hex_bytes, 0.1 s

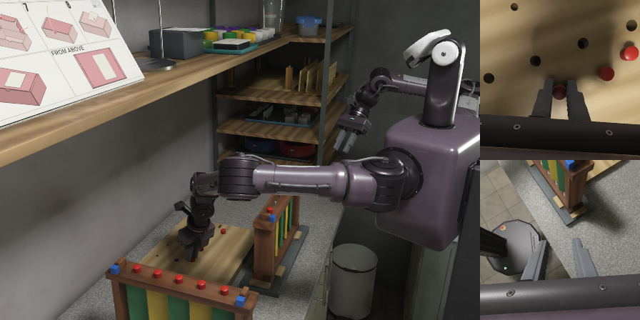R 358 533 1458, -47 79 -40, -65 0 76, 30. L -153 787 1170, -21 96 21, 72 0 70, 16. Base. Camera 828, 0 37 93, 100 0 0

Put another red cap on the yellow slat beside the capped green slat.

800800800800800800B908277FC794800800800FF5800800800
